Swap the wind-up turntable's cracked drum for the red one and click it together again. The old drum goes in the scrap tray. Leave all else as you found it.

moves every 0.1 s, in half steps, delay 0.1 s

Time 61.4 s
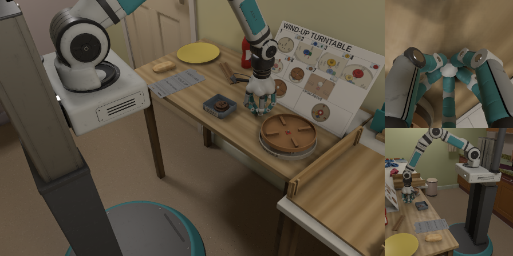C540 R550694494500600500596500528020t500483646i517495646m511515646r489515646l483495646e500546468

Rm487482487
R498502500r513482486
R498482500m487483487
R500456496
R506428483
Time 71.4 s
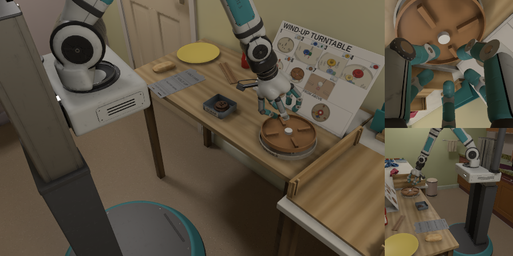C540 R560663454544589508586455526050t500466647i531490646m519526646r480526646l469490646e486518441

R474466495508500453500
R472464495508500453500r499502500
R474464495507500457500
R476466495506500467500
R482474496505500476500
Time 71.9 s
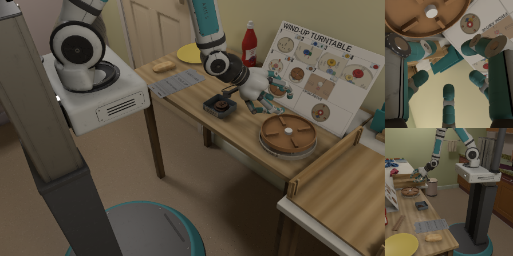C540 R554653453576564513561424522062t500461647i537488646m523532646r477531647l463488647e481514441

R490484497504500486500
hold
hold
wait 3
R500500498
hold
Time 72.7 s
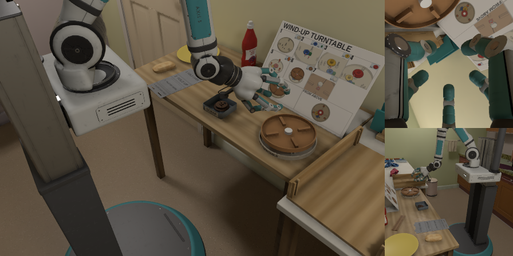C540 R553650453581557514554419520062t500461647i537488646m523532646r477532647l463488647e482515440

hold
hold
hold
hold
hold
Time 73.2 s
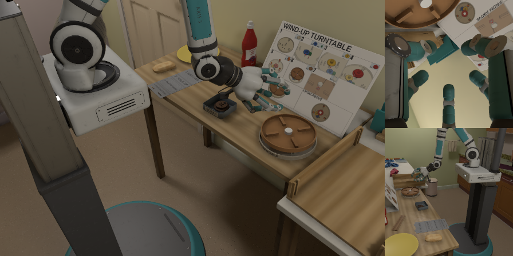C540 R553650453581557514554419520062t500461647i537488646m523532646r477532647l463488647e482515440

hold
hold
hold
hold
hold
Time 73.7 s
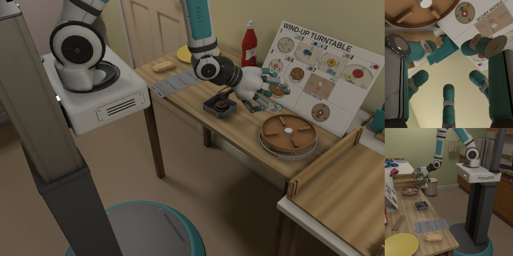C540 R553650453581557514554419520062t500461647i537488646m523532646r477532647l463488647e482515440

done
